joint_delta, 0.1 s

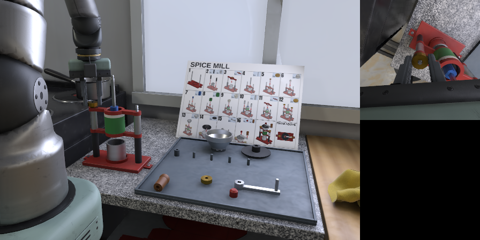R joints -19 25 -1 111 1 44 165, 491 148 185, 0 0 -100, 54 -84 0, 28. Torso joints 564. Camera -289 -352 414, 91 27 -30, 29 -96 1

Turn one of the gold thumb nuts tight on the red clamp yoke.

R500501500500500499500515
